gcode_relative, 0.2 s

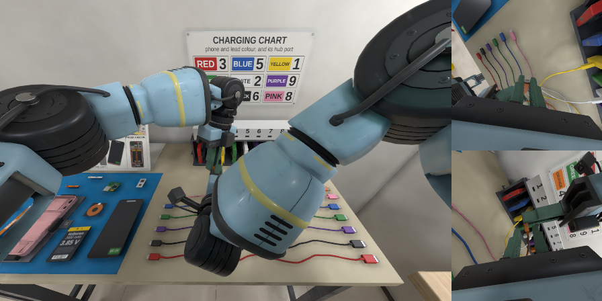R 521 24 112, 97 2 -22, 22 -20 95, 24. L 550 41 118, -24 20 -95, 72 -61 -32, 12. Base. Head 0 37. Camera 217 0 426, 80 0 -61, 0 -100 0

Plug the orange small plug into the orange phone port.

T1 G91 G1 X7.0 Y0.3 Z-1.4
T2 G91 G1 X0.0 Y0.0 Z0.0 A0.0 B0.0 C0.0 S0.0
